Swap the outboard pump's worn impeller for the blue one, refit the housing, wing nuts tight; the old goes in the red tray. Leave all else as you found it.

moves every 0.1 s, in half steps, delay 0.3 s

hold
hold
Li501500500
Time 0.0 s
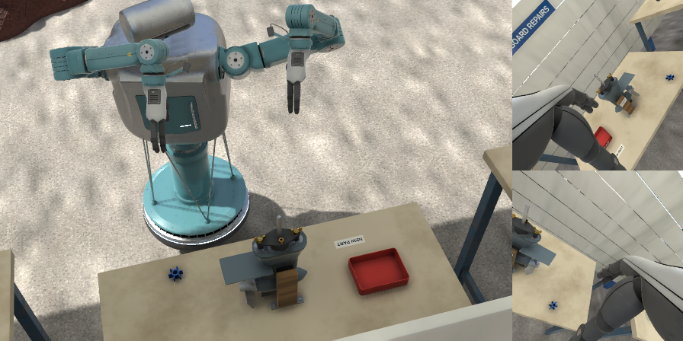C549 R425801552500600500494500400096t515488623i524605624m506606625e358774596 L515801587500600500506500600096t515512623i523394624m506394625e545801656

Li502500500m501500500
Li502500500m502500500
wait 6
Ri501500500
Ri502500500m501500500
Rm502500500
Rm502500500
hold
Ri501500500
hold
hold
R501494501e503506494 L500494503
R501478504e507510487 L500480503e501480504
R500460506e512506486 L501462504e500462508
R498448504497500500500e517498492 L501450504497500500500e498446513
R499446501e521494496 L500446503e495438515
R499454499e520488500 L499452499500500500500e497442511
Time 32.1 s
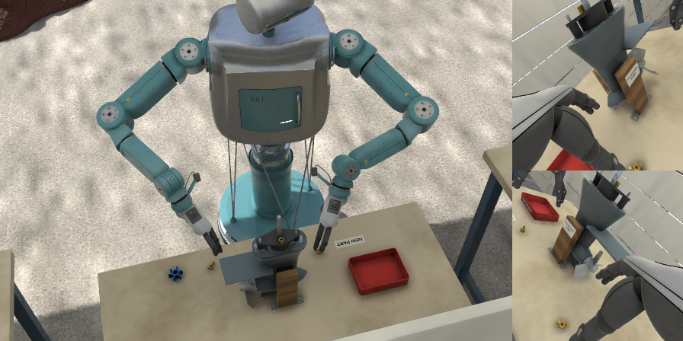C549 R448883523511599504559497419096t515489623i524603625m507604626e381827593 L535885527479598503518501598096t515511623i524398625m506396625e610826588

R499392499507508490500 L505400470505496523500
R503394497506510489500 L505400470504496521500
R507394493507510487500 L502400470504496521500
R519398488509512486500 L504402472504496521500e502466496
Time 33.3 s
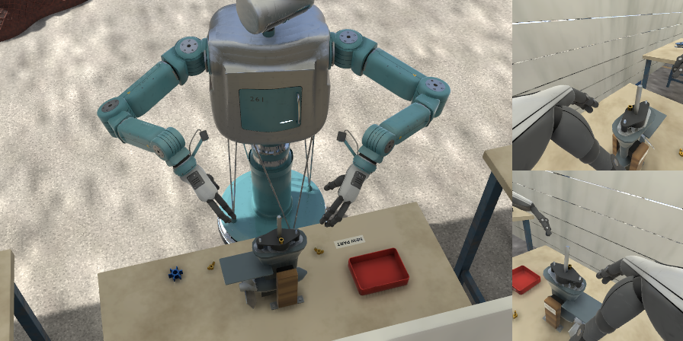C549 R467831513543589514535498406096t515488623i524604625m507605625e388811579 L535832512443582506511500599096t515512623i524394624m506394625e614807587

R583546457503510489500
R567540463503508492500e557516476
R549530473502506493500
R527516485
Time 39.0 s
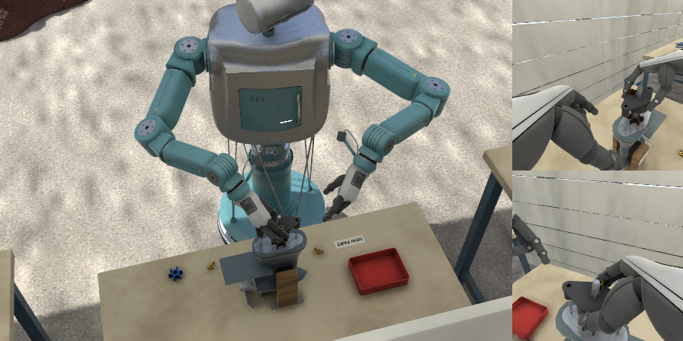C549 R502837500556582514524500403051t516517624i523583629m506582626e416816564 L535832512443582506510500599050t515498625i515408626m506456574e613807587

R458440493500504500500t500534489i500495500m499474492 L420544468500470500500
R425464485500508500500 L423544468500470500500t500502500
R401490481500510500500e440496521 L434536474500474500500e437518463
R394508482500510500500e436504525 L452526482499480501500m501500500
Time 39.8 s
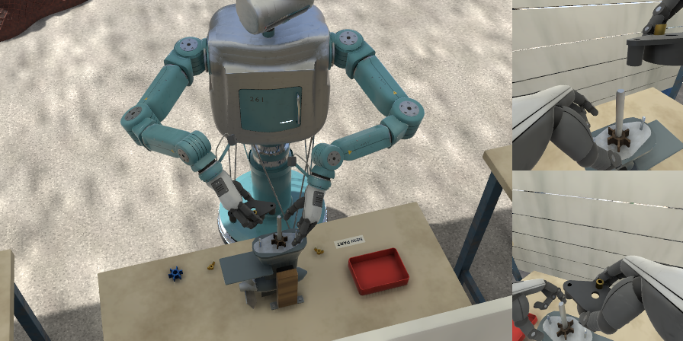C549 R483817496557582510517500402050t516518624i523584628m506583626e406806566 L510847501444582487478500597049t515497624i515409625m506456574e593813572

R393528480501512501500
R399536481500514500500
R406552485500516500500
R417568488500516500500
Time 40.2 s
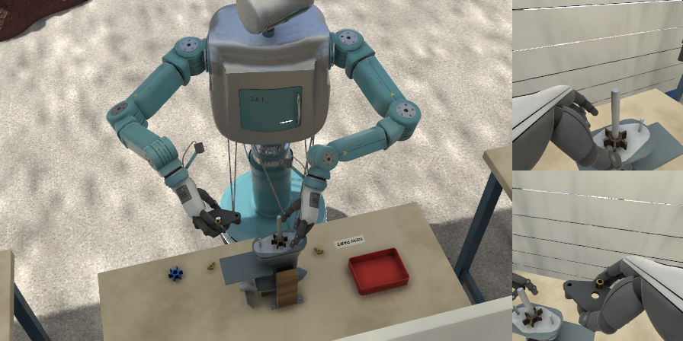C549 R460821492557582505509500400050t516518624i523584628m506583626e395808573 L509847501444582486476500597049t515497624i515409625m507456574e592814571

R435584490500516500500t499533489m500473492
R455598496500518500500
R476606501500516503500
R493610504499514501500e491536522
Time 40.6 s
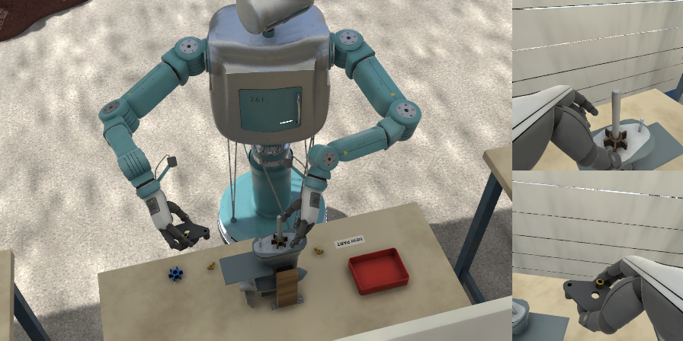C549 R440831489558582499498500400050t516519624i523584628m506583626e388813579 L509847501444582486476500597049t515497624i515409625m507456574e592814571

R510610507500514500500
R517610509500514500500
R525608509500512500500
R525608509500512500500
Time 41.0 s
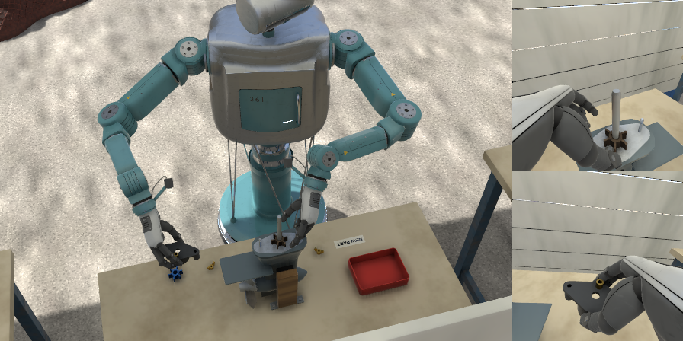C549 R434853488557582492487500401050t514518624i523584628m506583626e385821585 L509847501444582486476500597049t515497624i515409625m507456574e592814571

R525608509500512500500
R525608509500512500500
R527608511500512500500
R525608509500512500500t502533490e540554504
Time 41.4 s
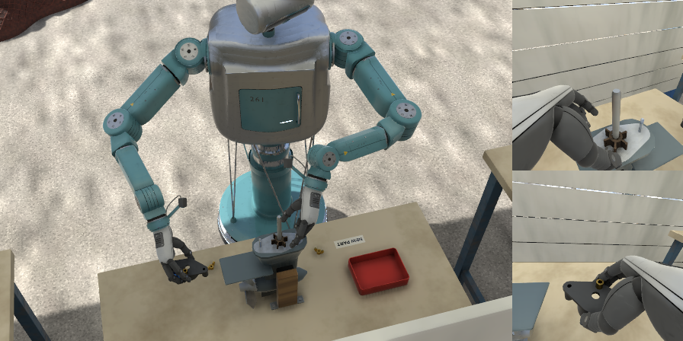C549 R439878490556582487477500403050t514518624i523584628m506584626e389833587 L509847501444582486476500597049t515497624i515409625m507456574e592814571

R524608510500512500500e547554505
R522604509499512501500e554554507
R517590506e551544504 L500500500
R510574504501504501500
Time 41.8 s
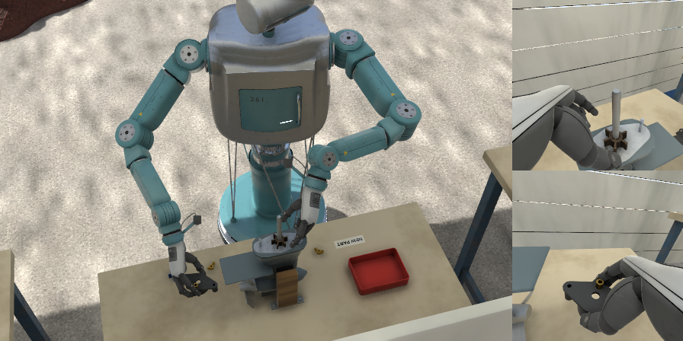C549 R444898492555582483470500405050t514518624i523584628m506584626e395842588 L509847501444582486476500597049t515497624i515409625m507456574e592814571

R501552501
R500534500
R499516499
hold
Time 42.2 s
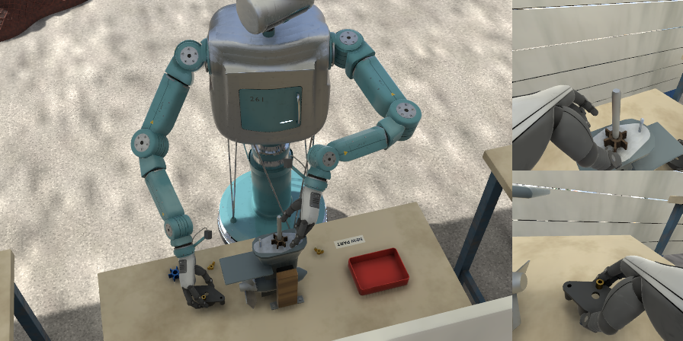C549 R447917493554582480464500407050t514518624i523584628m506583626e405851588 L509847501444582486476500597049t515497624i515409625m507456574e592814571

hold
R499502501500500500500t502526494i499497500m500479495 L492514497t500497500i500503500
Rt500509499i500499500m500493499 L483526497t500495500i500505500
Rt500499500i500501500m499500500 L479534495t500495500i500505500
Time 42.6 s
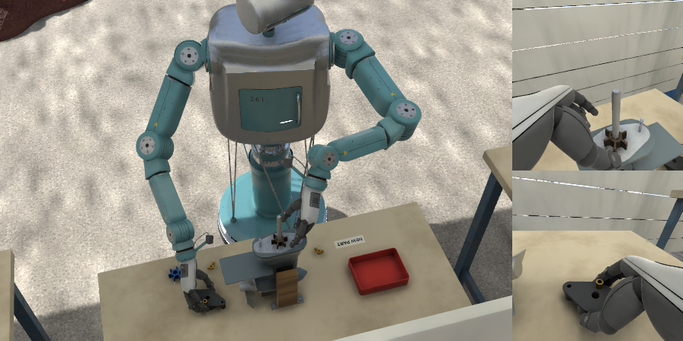C549 R447922493553582480464500407050t514518624i523584628m506583626e408852587 L509847501444582486476500597049t515497624i515409625m507456574e592814571

Rt500499500m500501500 L480532494t500495500i500505500
Rt500499500i500502501m500502500 L483526494t500495500i500505500
R500498500t500499499i500503500m500502500 L486520497t500496500i500505500
R491482503t500494500i500506500m500505500 Lt500496500i500505500
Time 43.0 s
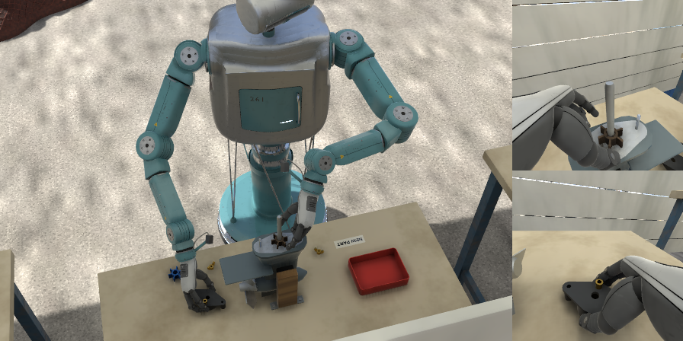C549 R447922493553582479464500407054t514516624i523585628m506585626e407852587 L506852500444582486476500597042t515492624i515414625m507456574e588817570

R480462508t500482500i500513498m500510500 Lt500497500i500505500
R471450511t500479500i500514497m500512500 Lt500496500i500505500
R471448511t500486500i500511497 Li500505500
R473450509t501494500i500507498 Lt500496500i500505500
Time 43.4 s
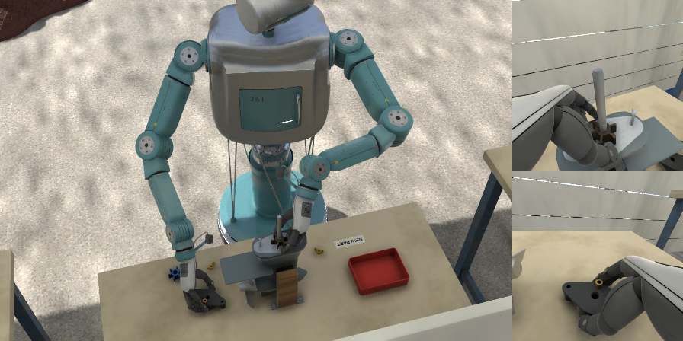C549 R446919494553582480464500407062t515512624i523590628m506589626e404851589 L504856499444582486476500597034t515487624i515420625m507456574e586819570

R477456508 Lt500496500i500505500
R486472505 Lt500496500i500505500
Ri500501500 Lt500496500i500505500
Rt500501500 Lt500496500i500505500
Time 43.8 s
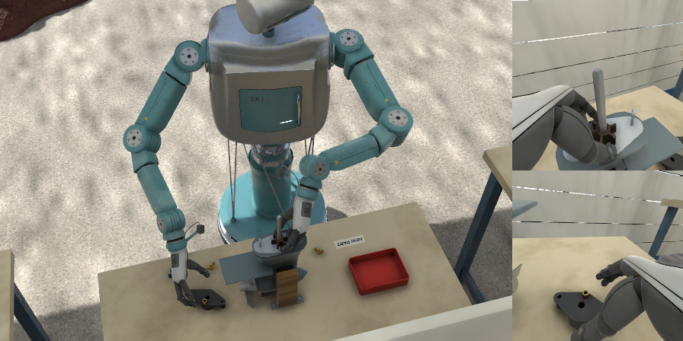C549 R441910496553582480464500407092t515494624i523603625m506599626e397848592 L504856499444582486476500597028t515484624i515426625m507456574e586819570

Lt500496500i500505500
Lt500496500i500505500
Ri501500500 Lt500496500i500505500
Ri500498501 Lt500496500i500505500
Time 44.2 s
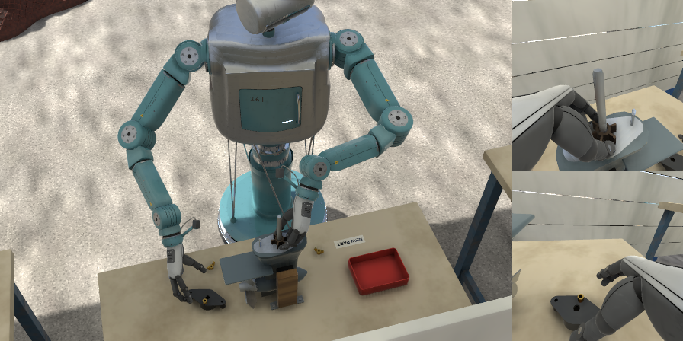C549 R439907496553582480464500407092t515494624i523605625m506599626e394846593 L504856499444582486476500597020t515479624i515432625m507456574e586819570

Ri500497501 Lt500498499i500503499
Ri500497500 Lt500494499i501506498m500500498
Ri500497500 Lt500491498i501508497m500500497
Lm500500497
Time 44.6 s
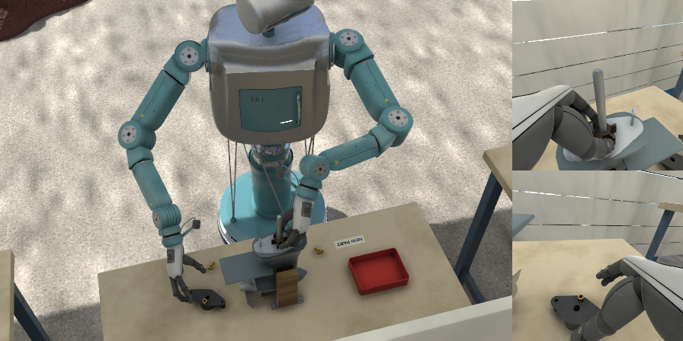C549 R439907496553582480464500407091t515495624i524603625m506599626e394846593 L504855499444582486476500597015t515476625i515436626m507456574e586819570

Ri500499500 L500500500t501491498i501508498m500500497
Lt501494499i501506499m500500497
Lm500500497
Lm500500497
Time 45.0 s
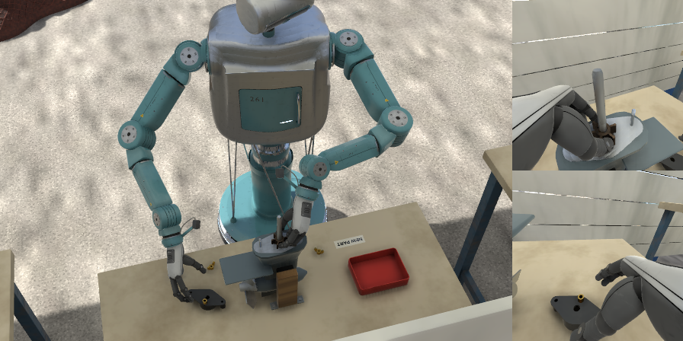C549 R439907496553582480464500407089t515495624i524599626m506599626e394846593 L503856499444582486476500597013t515475624i515437625m507456571e586819570

Lt500494499i501507498m500500497
hold
Lm500500497
hold
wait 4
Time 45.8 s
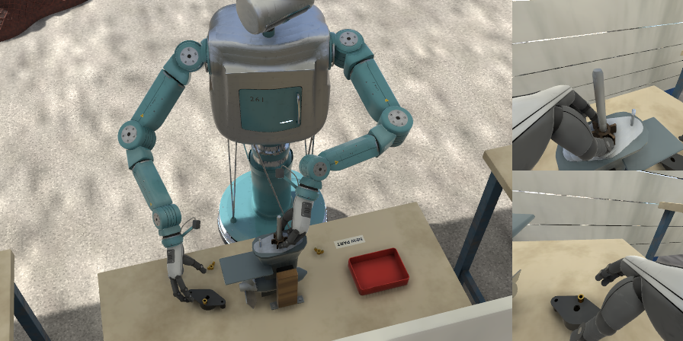C549 R439907496553582480464500407089t515495624i524599626m506599626e394846593 L503856499444582486476500597013t515475624i516437625m507456565e586819570

Rt500499500m500499500
Rt500498500i498502500m499483497
Rt500496499i495505499m499459483
Rt500494499i493506498m500452464
Ri494504499m501464455
Rm501484467
hold
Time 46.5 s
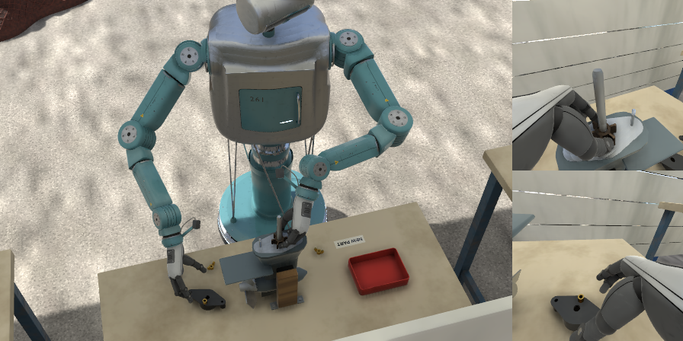C549 R439907496553582480464500407075t515491624i519603625m505559608e394846593 L503856499444582486476500597013t515475624i516437625m507456564e586819570

Rt500499500m500499495
Rm500500498
hold
R490504510500504500500t500505501i500493501 L500494500
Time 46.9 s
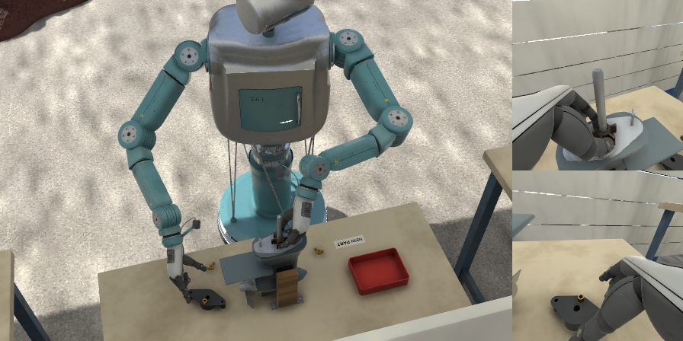C549 R439907496553582480464500407071t515488623i516604624m506543575e394846593 L503856499444582486476500597013t515475624i516437625m507456564e586819570

R472510526500510500500t500511502i500488501 L500480500
R452516546500516500500t500514501i500489500 L500460500
R435522562500522500500t500504501i500502499 L500440500e502464493
R428526572500526500500t500497500i499504499 L500426500e502456493
R426528573500528500500t500500499i500499500 L500420500e503454494
